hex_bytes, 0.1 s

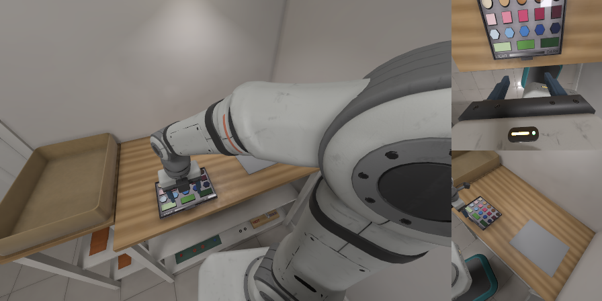R -131 466 286, -1 100 0, 92 1 40, 75. Base. Camera 1408, 0 69 73, 100 0 0

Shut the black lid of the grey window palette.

7FC7FB7F380080080051A800800800
